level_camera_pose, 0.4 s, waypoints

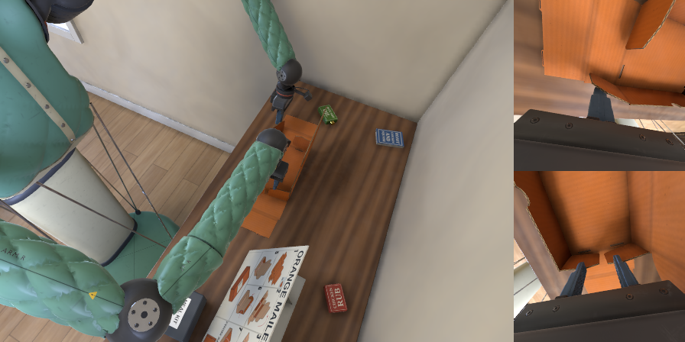R 61 861 496, 0 100 0, 91 0 -40, 50. L 114 882 785, -9 98 -19, -40 -21 -89, 0. Base. Camera 1801, 3 85 53, 100 -3 0
R515715374500600500591500460050 L528721446491598481460479411000 B500500500

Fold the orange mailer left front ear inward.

R516717374500600500591500460051 L534724433492598481460479411000
